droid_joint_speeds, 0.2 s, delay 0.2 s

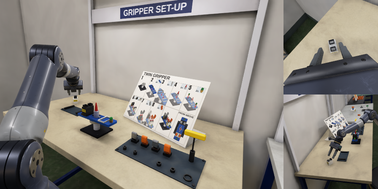R joints -42 55 46 13 39 -19, 595 530 79, 39 54 -74, 81 -58 0, 52. Torso joints 406. Base. Camera -42 -423 373, 82 51 -26, 54 -84 5

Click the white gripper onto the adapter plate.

[0.00, 0.05, -0.06, -0.02, 0.00, 0.03, 0.52, 0.000, 0.000, 0.000, 0.00]
